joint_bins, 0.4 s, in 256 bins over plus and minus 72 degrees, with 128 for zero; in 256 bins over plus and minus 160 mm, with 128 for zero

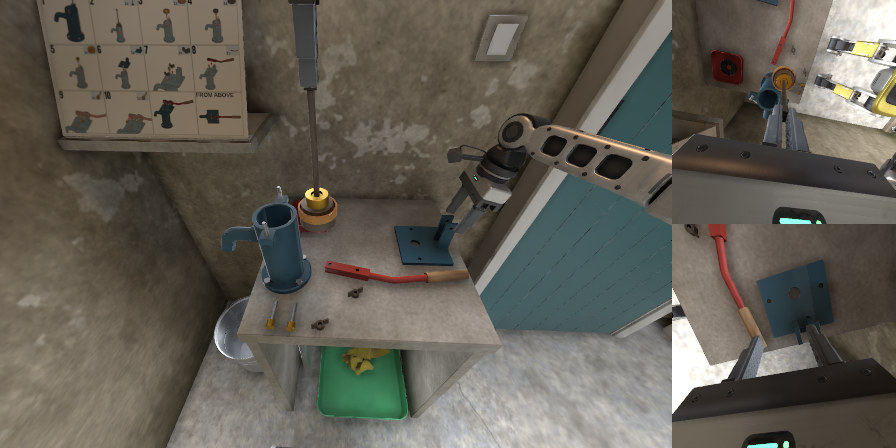R joints 85 40 -88 63 100 -81 113, 569 -259 134, 3 24 -97, 100 -4 2, 61. L joints 131 11 -101 61 -53 107 142, 458 53 441, 0 1 -100, -100 -1 0, 7. Torso joints 353. Base. Head 3 41. Camera 125 4 494, 75 4 -66, 5 -100 0

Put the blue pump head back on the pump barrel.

132 106 120 99 117 121 118 142 126 143 123 127 121 130 111 0 128 128 128 128 128 128
